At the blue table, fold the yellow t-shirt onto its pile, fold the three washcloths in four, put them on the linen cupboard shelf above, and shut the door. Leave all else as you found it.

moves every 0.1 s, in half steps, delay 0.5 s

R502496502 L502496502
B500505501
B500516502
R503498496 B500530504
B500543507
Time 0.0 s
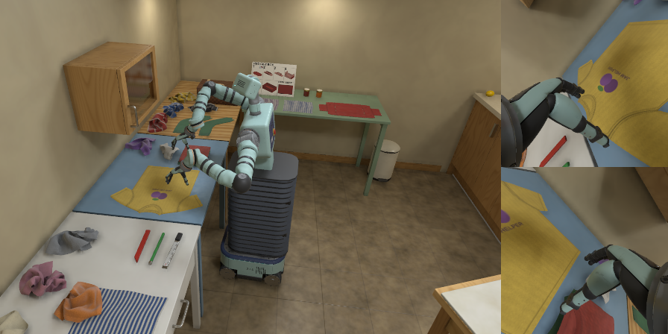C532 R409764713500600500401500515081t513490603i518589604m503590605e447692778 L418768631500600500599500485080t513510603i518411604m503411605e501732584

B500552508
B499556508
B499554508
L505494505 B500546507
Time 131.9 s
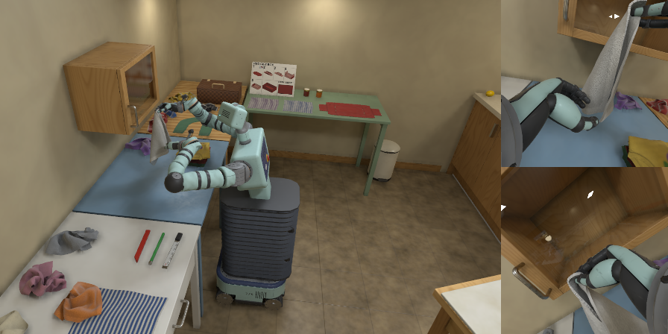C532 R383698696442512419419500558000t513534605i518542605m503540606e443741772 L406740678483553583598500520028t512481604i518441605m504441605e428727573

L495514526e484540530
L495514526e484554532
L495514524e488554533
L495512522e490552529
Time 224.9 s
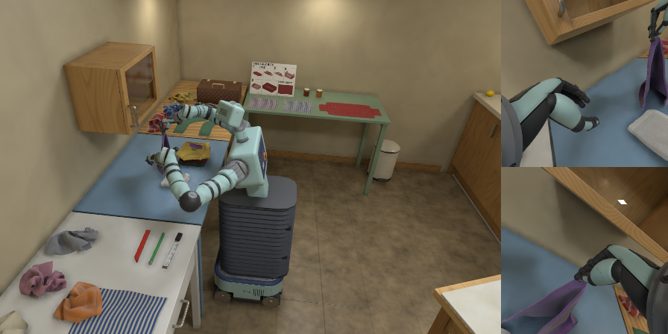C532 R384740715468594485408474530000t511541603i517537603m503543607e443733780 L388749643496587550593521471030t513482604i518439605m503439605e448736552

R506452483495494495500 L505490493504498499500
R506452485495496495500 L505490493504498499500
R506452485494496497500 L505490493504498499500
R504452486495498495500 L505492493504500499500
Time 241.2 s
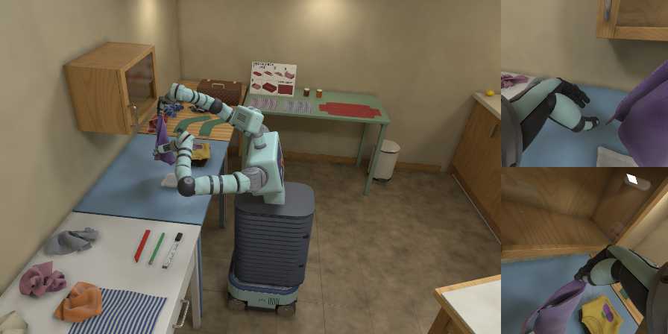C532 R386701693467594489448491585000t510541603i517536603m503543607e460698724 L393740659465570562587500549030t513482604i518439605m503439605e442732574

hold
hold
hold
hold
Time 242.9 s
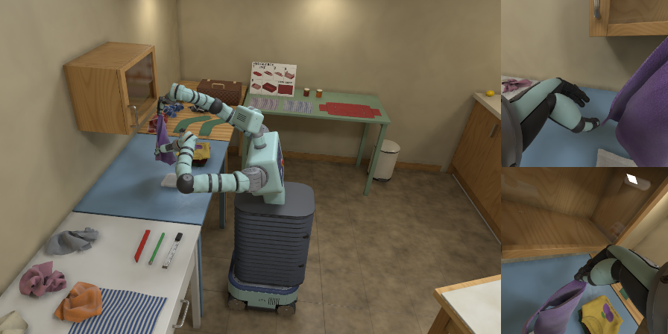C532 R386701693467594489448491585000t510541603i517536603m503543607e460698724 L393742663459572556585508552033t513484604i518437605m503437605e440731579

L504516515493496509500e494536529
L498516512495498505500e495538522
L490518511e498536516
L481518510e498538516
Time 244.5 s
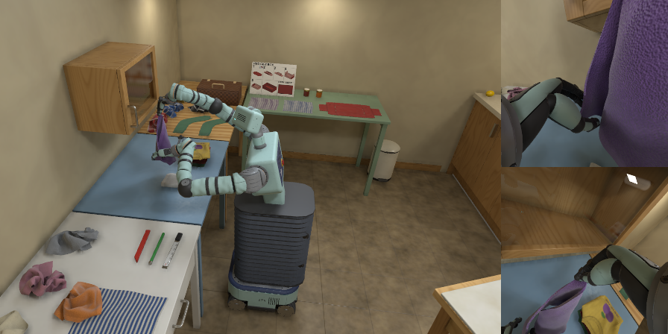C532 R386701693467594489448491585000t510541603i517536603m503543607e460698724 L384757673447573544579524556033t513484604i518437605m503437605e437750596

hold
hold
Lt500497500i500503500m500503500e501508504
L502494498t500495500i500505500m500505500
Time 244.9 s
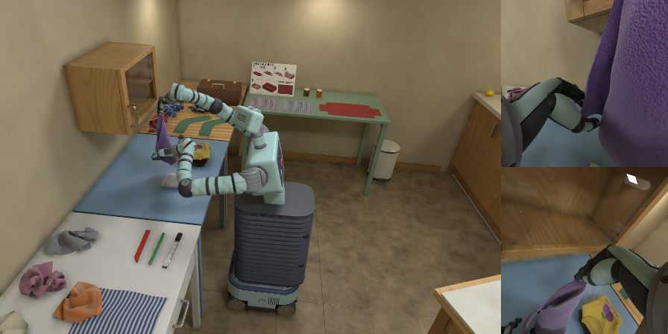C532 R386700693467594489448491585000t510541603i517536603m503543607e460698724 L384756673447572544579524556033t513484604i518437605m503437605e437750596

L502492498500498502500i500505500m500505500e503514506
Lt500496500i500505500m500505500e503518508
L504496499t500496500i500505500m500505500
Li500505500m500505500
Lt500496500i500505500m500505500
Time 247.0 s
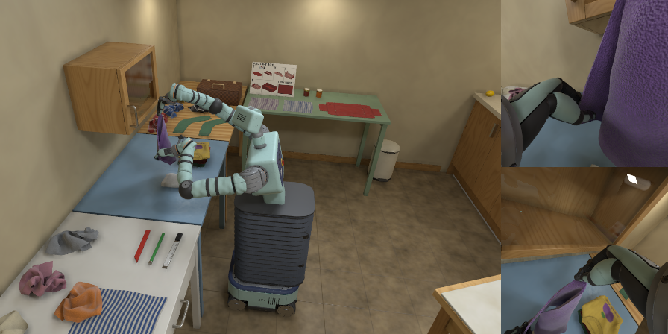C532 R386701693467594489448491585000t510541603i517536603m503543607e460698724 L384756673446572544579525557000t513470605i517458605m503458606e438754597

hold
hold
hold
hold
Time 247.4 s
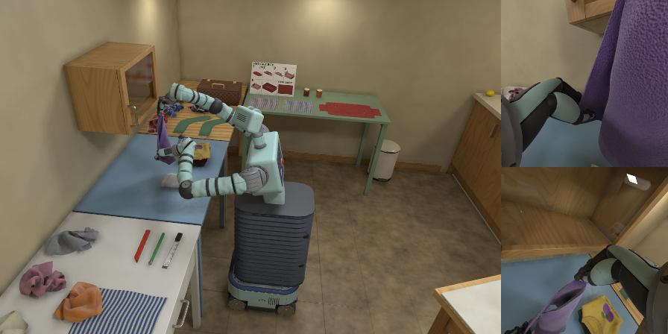C532 R386701693467594489448491585000t510541603i517536603m503543607e460698724 L384756673446572544579525557000t513469605i518459605m503458606e438754597

Lt506462477
hold
hold
L504496497
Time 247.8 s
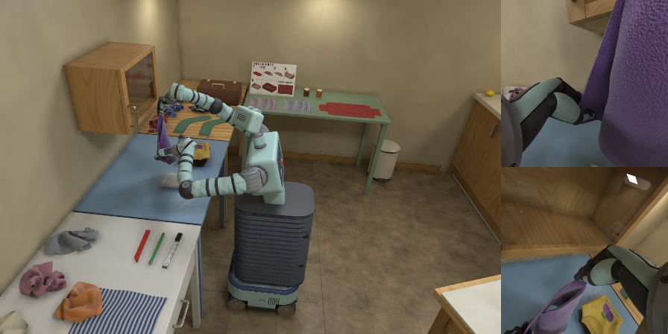C532 R386701693467594489448491585000t510541603i517536603m503543607e460698724 L384756673446572544579525557000t513469605i518459605m503458606e438754597

R504498499 L503496494500502500500
R504498497 L501494490498502500500
R504498497500498500500 L502492486496502499500
R505500495502496500500 L503492480496504497500
R505502495502496500500 L501490474496504497500
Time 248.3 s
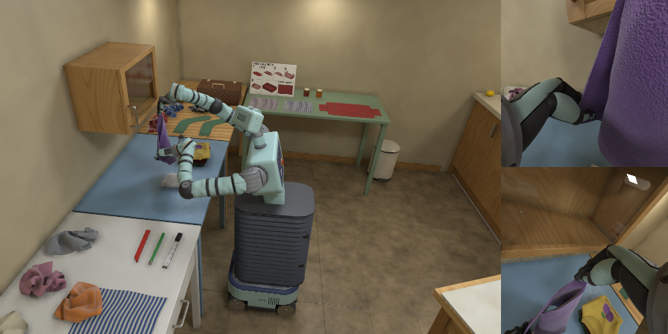C532 R386701693467594489448491585000t510541603i517536603m503543607e460698724 L384756673446572544579525557000t513469605i518459605m503458606e438754597

R505502493502496500500 L502488470494504499500
R505504491502494500500 L501486466494506499500
R505504491502494500500 L501484462492508497500
R505504491502494500500 L501484460492508497500
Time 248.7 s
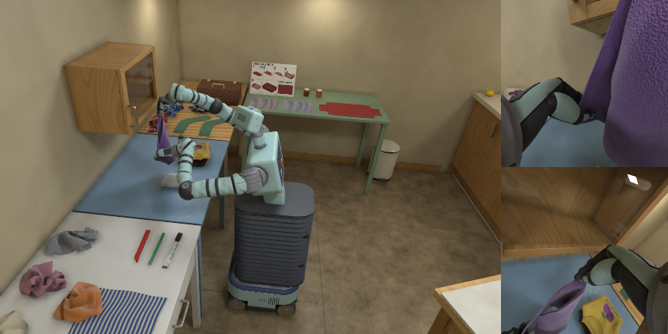C532 R386701692467594489447491584000t510541603i517536603m503543607e460698723 L384755670447573543580525555000t513469605i518459605m503458606e438753595

R506506489502492500500 L501484462492506497500
R506508489502492500500 L499482462492506497500
R503506490502494498500 L499482462492508499500m502516490e509482461
R504506488502494498500 L501482460492508499500
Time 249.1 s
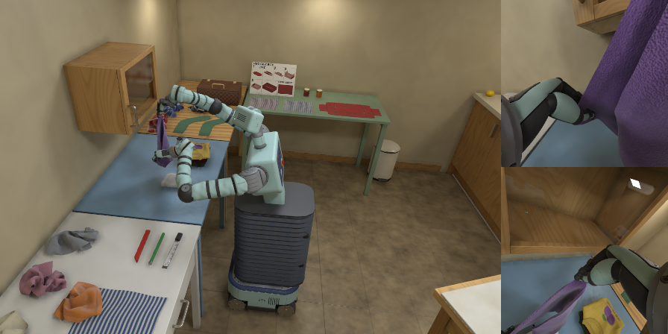C532 R386702690468594490443490582000t510541603i517536603m503543607e459699724 L384753663450576542582526550000t512469605i518459605m503458606e439752589

R506508487504492501500 L501480460492506497500i496525485
R506508487504492501500 L501480462492506497500
R504508488502494500500 L501480464492508497500
R504510486502494500500 L501480464490508497500t506461477
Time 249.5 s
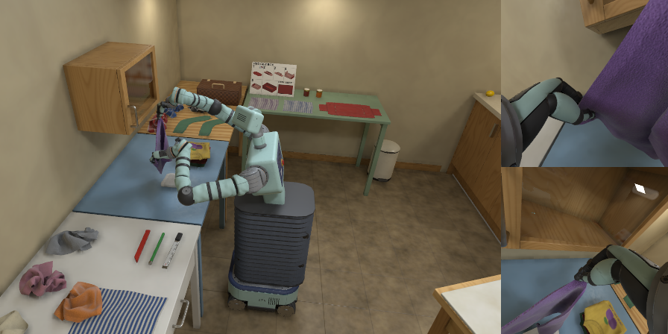C532 R386704688468594489439488578000t510541603i517536603m503543607e459700724 L383750654454579540585528544000t512469605i518460605m503458606e440750580

R504510486502492500500 L501480462490508499500
R504510486502492500500 L501478462492508499500
R504510484502492500500 L501478464492508497500
R504510484502492500500 L501478464492506497500
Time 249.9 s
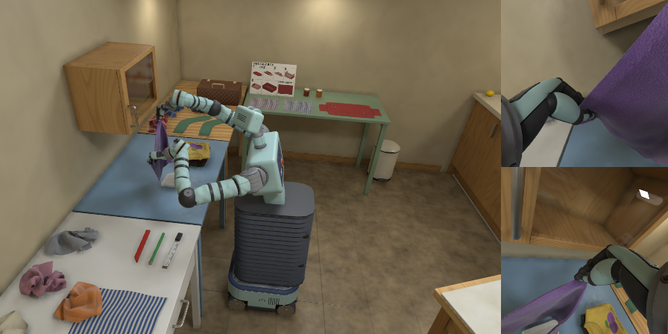C532 R386706685469595490435486575000t510541603i517536603m503543607e458701724 L383747645457582538588529538000t512469605i518460605m503457607e442746572

R504510484504492501500 L501478464490506499500
R504512482504492501500 L501476466490508499500
R504512482502494500500 L501476464492508497500
R504512482502494500500 L501476464492508497500
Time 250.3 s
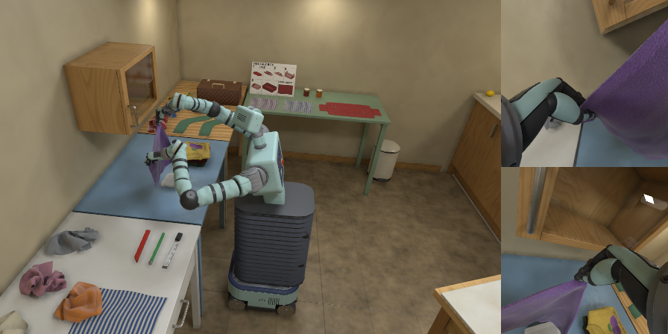C532 R386709681469595490431485571000t510541603i517536603m503543607e457703724 L383743637461585535591529530000t512469605i518460605m503457607e446743565

R505512480502492500500 L501474466490508497500
R505512480502492500500 L501474466490508499500
R504514482504492501500 L501474466492508499500
R503514480504492499500 L502474466492508497500
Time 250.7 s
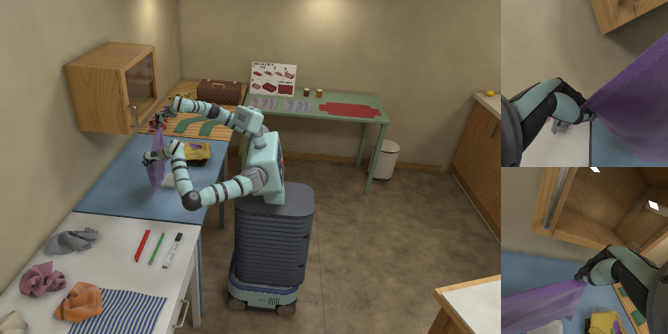C532 R386713677470595491427483566000t510541603i517536603m503543607e456705723 L382739628464588531593529523000t512469605i518461605m503457607e449740559

R503514478502492498500 L501474466490508497500
R503514478502492500500 L500474468490508499500
R503514478502492500500 L502474470490508499500
R503512478502492500500 L502474470490508497500
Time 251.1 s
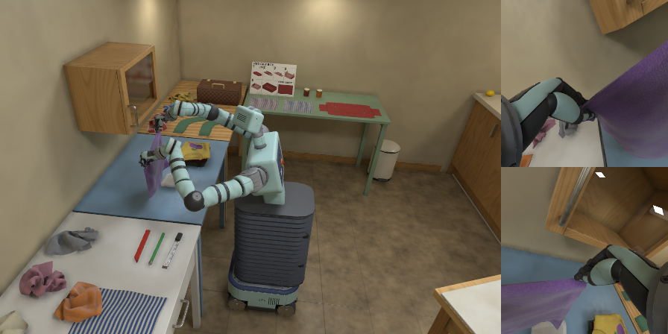C532 R387716672470595491423482562000t510542603i517536603m503543607e455707721 L382734620468591527595529515000t512468605i518461605m503457607e452737555

R505512480502492500500 L501478474492506497500
R504510484502494500500 L503480480494506499500
R504506488502496500500 L502482484494504499500
R503504492502496500500 L502486488496502499500
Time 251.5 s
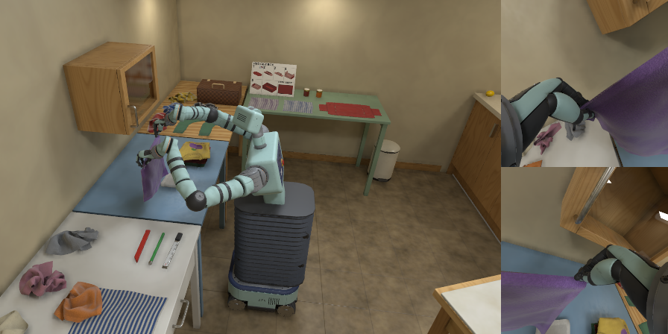C532 R386720667471595492420481556000t510542603i517536603m503543607e454709718 L382730612471593523596528507000t512468605i518461605m503457607e455734552

R503502496 L503490492498502500500
R504500499 L503492496m502517490
R504498501
hold
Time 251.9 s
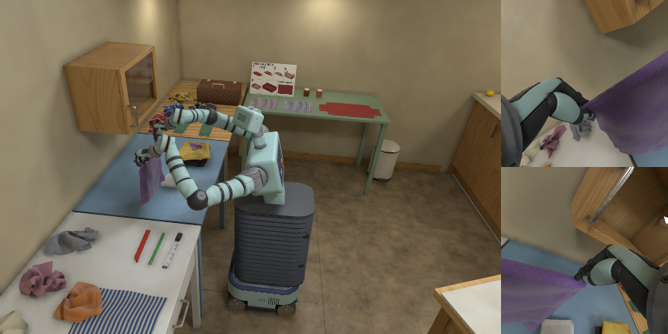C532 R386723662472596492417480552000t510542603i517536603m503543607e453711716 L382726606474595519596526500000t512468605i518461605m503457607e456731550

hold
Lm503517490
hold
hold
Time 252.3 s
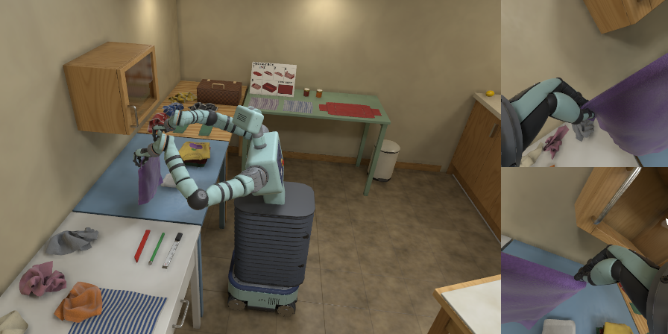C532 R386724660472596492416480550000t510542603i517536603m503543607e453712714 L382724604475595518597526499000t512468605i518461605m503457607e457730550

hold
hold
hold
hold
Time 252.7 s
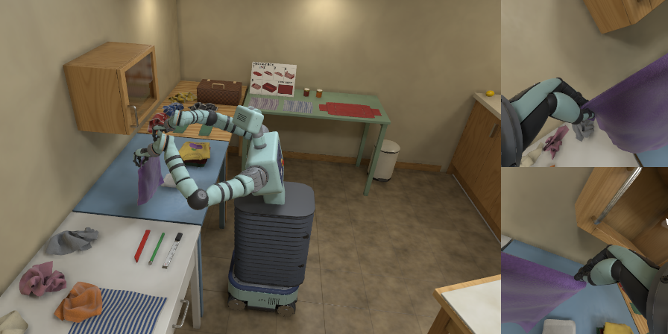C532 R386724660472596492416480550000t510542603i517536603m503543607e453712714 L382724604475595518597526499000t511468605i518461605m502458607e457730550

hold
hold
hold
hold
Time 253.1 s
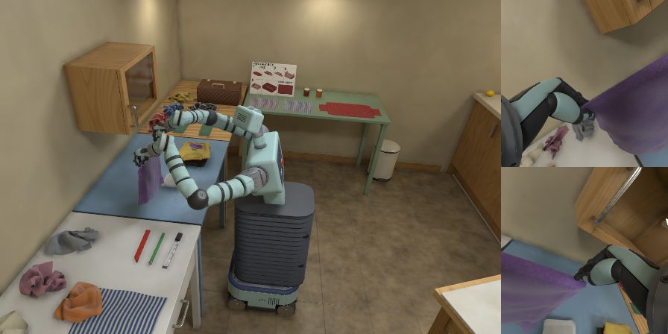C532 R386724660472596492416480550000t510542603i517536603m503543607e453712714 L382724604475595518597526499000t511468605i518461605m502458607e457730550

hold
R505496505 L504498503
R507496505 L508498503
R511496506e496508499 L510498501498502498500
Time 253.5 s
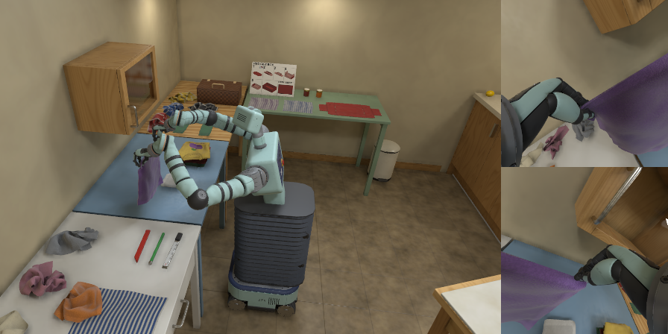C532 R386724660472596492416480550000t510542603i517536603m503543607e453712714 L382724604475595518597526499000t511468605i518461605m502458607e457730550

R515496506500498500500 L514498502
R517496506 L516500502
R522498505 L520502503500502498500
R526498503500498498500 L524502501499502496500
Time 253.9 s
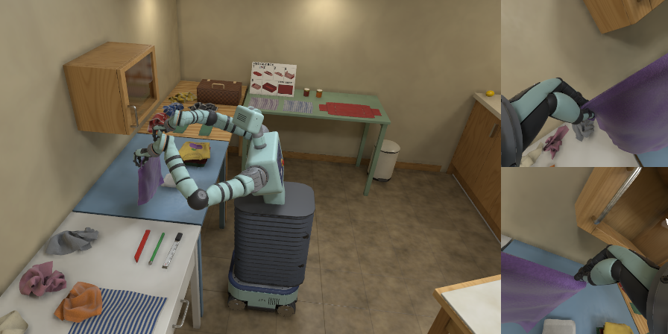C532 R387724660472596492416480550000t510542603i517536603m503543607e453712714 L382724604475595518597526499000t511468605i518461605m502458607e457730550

R530498504 L526504501499502496500
R534500504500498498500 L530506502498504498500
R536502505498496498500 L532508500499504496500
R538502505498496498500 L536508501499504496500
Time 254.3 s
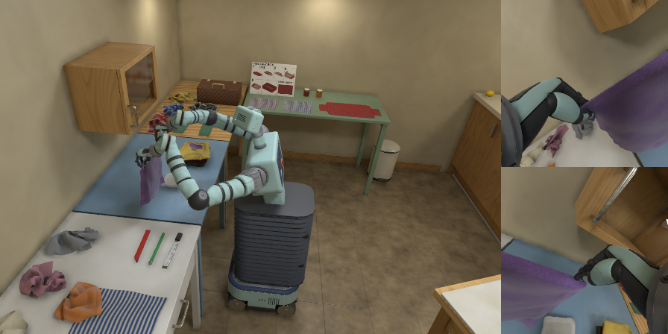C532 R389724660472596492416480549000t510542603i517536603m503543607e453712716 L384725605476595517597525498000t511468605i518461605m502458607e458730549

R538504505500496498500 L536510501499504496500
R538504503500496498500 L536512501499504494500
R538506503498496498500 L536514501497504494500
R538506503498496498500 L536514499497504494500
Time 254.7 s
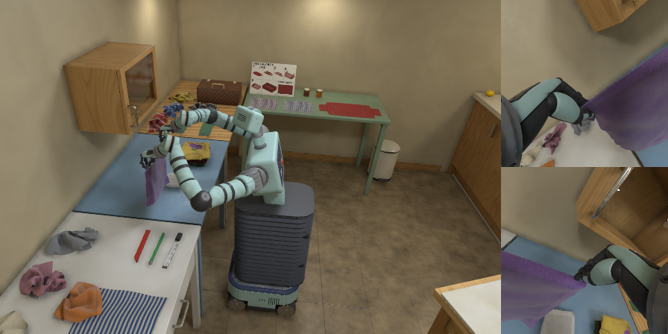C532 R395725660473596491414481548000t510542603i517536603m503543607e453711719 L390727604478596517597523495000t511468605i518461605m502458607e460729546

R538506501499496496500 L536514499499502494500
R540508501499496494500 L539516497501500494500
R542512500499496494500e501502510 L541518497501500494500
R540514499499496496500 L539518497499500494500
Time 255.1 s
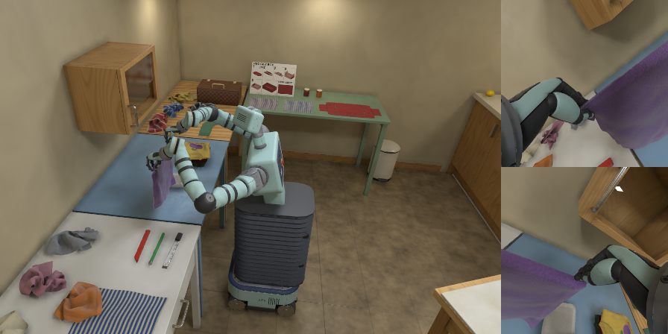C532 R403727660474596490413482545000t510542603i517536603m503543607e454710723 L397730604482597516598519492000t511468605i518461605m502458607e465729542

R534516501499496494500 L534520499499500494500
R524518503497496494500 L526522499499500494500
R514522504497498494500 L514522500501500494500
R499524504 L500526502501500494500
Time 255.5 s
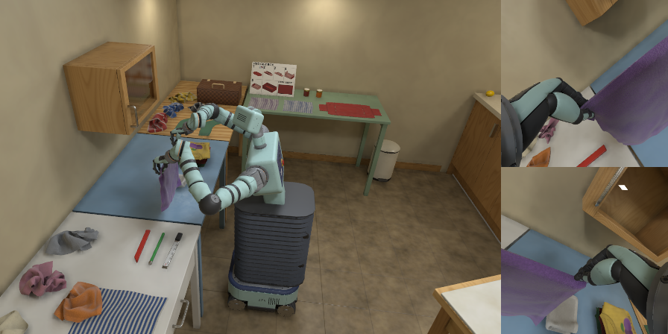C532 R411729660477597488411485543000t510542603i517536603m503543607e455707727 L405734603486598515598515490000t512468605i518461605m502458607e470728539

R487526504499498496500 L488530502499500494500
R481530506499498496500 L479530503
R477530507499500496500 L477530505501500496500
R477528507e486546498 L477528505501500496500
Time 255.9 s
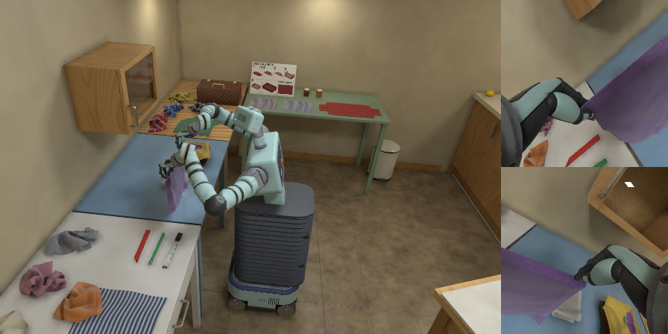C532 R417733659481597485409489540000t510542603i517536603m503543607e456708729 L411739603490598514599511490000t512468605i518461605m502458607e475726536

R477524507498500498500e488544498 L477526503
R475522507 L475524505
R475524507 L473522505500500498500
R473524506500500498500 L473522505
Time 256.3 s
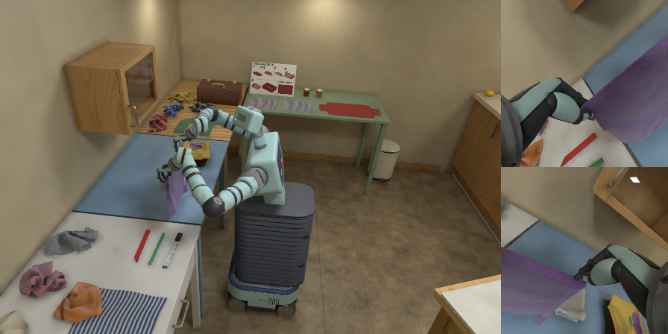C532 R414740659485597484409492540000t510542603i517536603m503543607e454713730 L408746603494599514599508490000t512468605i518461605m502458607e474729536

R471522506 L473522505
R473520506 L473522505
R473518506498500500500 L473522505498498498500
R473520508 L471522506
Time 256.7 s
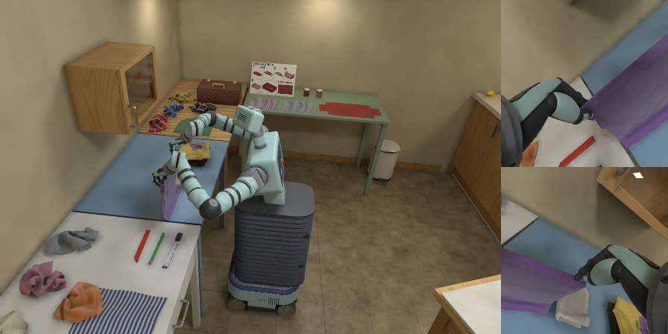C532 R408746660486598483408494540000t510542603i517535603m502543607e452721730 L402752604496599514599506490000t511468605i518461605m502458607e470733538

R473520508 L471522506
R473522506500500500500 L473520505500500500500
R473520506 L473520505
R473520506 L473522505
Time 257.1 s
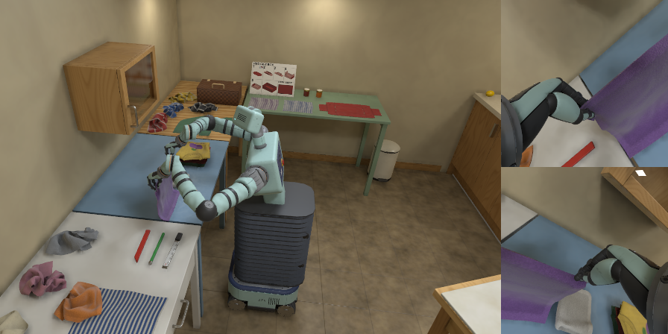C532 R401751661487598483408495540000t510542603i517535603m503543607e450727729 L396757604497599514599504490000t511468605i518461605m502458607e466738540

R473520506 L473522505
R473520506 L473522505
R473520508 L473522505
R475520509 L475520505
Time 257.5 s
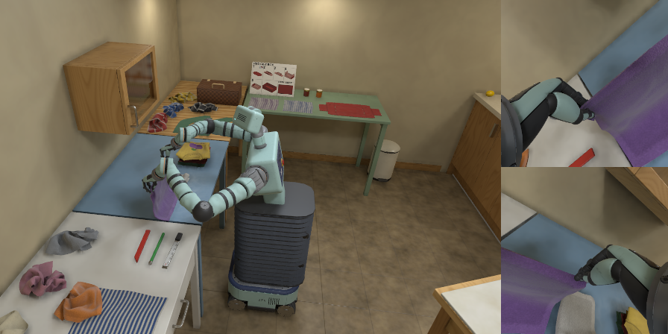C532 R395757661488598482408496540000t510542603i517535602m503543607e450732728 L389762605498599514599503490000t511468605i518461605m502458607e462742544

R477518507 L477518505
R479514505 L479516505
R481512506 L481514504
R485510506 L485512504
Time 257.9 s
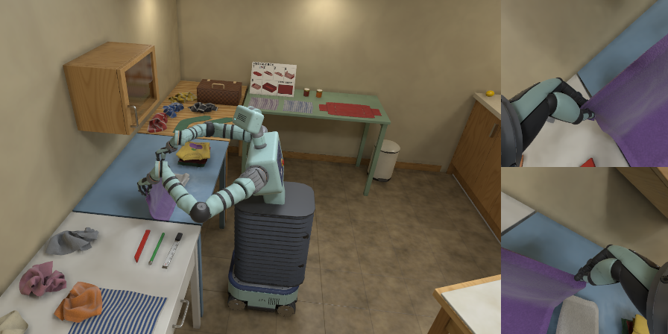C532 R388762662488598483408496540000t510542603i517535602m503543607e449736726 L383767606498599514599503490000t511468605i518461605m502458607e459746547

R487508506 L489510505
R491506505 L492506503
R494504503 L494504501
R495500505 L496502501
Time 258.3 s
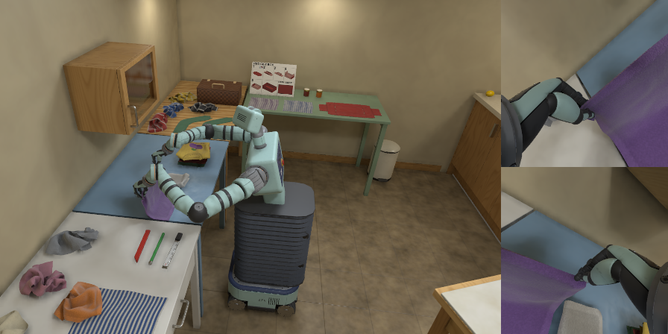C532 R383766663488598483408496540000t510542603i517535602m503543607e449739724 L377772606498599514599503490000t511468605i518461605m502458607e456749550

R499498506
R501498504
L502496502
hold
